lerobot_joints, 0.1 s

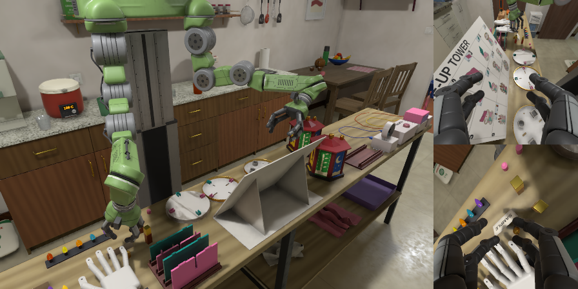R joints 20 10 45 40 51 -148 -8, 462 -378 84, -34 -3 -94, 65 71 -26, 42, tips 18 -39 146, 18 19 147, -18 19 147, -18 -19 146. L joints 32 9 81 1 115 -151 47, 522 256 262, 5 -82 -57, -100 -6 0, 80, tips 19 48 147, 18 -48 146, -18 -48 147, -18 48 147. Torso joints 826. Base. Camera 1130 -543 709, -70 55 -46, 62 78 0
{"right_j1.pos": 20.3, "right_j2.pos": 10.0, "right_j3.pos": 45.1, "right_j4.pos": 40.0, "right_j5.pos": 50.9, "right_j6.pos": -148.0, "right_j7.pos": -8.1, "right_grip.pos": 34, "right_thumb_x.pos": 18.4, "right_thumb_y.pos": -38.9, "right_thumb_z.pos": 146.5, "right_index_x.pos": 18.4, "right_index_y.pos": 19.5, "right_index_z.pos": 146.6, "right_middle_x.pos": -18.4, "right_middle_y.pos": 19.4, "right_middle_z.pos": 146.7, "right_ring_x.pos": -18.4, "right_ring_y.pos": -19.5, "right_ring_z.pos": 146.5, "left_j1.pos": 31.7, "left_j2.pos": 9.4, "left_j3.pos": 81.3, "left_j4.pos": 1.0, "left_j5.pos": 115.0, "left_j6.pos": -151.0, "left_j7.pos": 47.1, "left_grip.pos": 63, "left_thumb_x.pos": 18.9, "left_thumb_y.pos": 48.1, "left_thumb_z.pos": 146.9, "left_index_x.pos": 18.4, "left_index_y.pos": -47.6, "left_index_z.pos": 146.5, "left_middle_x.pos": -18.4, "left_middle_y.pos": -47.9, "left_middle_z.pos": 147.0, "left_ring_x.pos": -18.4, "left_ring_y.pos": 47.7, "left_ring_z.pos": 146.5, "t1.pos": 826.0, "forward.pos": 0.0, "left.pos": 0.0, "turn_left.pos": 0.0}

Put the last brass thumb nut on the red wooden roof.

{"right_j1.pos": 18.8, "right_j2.pos": 7.4, "right_j3.pos": 42.5, "right_j4.pos": 45.0, "right_j5.pos": 42.3, "right_j6.pos": -138.4, "right_j7.pos": -14.2, "right_grip.pos": 34, "right_thumb_x.pos": 18.4, "right_thumb_y.pos": -39.0, "right_thumb_z.pos": 146.4, "right_index_x.pos": 18.4, "right_index_y.pos": 19.5, "right_index_z.pos": 146.0, "right_middle_x.pos": -18.4, "right_middle_y.pos": 19.7, "right_middle_z.pos": 146.3, "right_ring_x.pos": -18.4, "right_ring_y.pos": -19.7, "right_ring_z.pos": 146.1, "left_j1.pos": 31.7, "left_j2.pos": 9.5, "left_j3.pos": 81.3, "left_j4.pos": 1.1, "left_j5.pos": 115.2, "left_j6.pos": -151.2, "left_j7.pos": 47.4, "left_grip.pos": 63, "left_thumb_x.pos": 18.8, "left_thumb_y.pos": 48.4, "left_thumb_z.pos": 146.9, "left_index_x.pos": 18.4, "left_index_y.pos": -48.1, "left_index_z.pos": 146.4, "left_middle_x.pos": -18.4, "left_middle_y.pos": -48.2, "left_middle_z.pos": 147.0, "left_ring_x.pos": -18.4, "left_ring_y.pos": 48.0, "left_ring_z.pos": 146.5, "t1.pos": 825.1, "forward.pos": 0.0, "left.pos": 0.0, "turn_left.pos": 0.0}
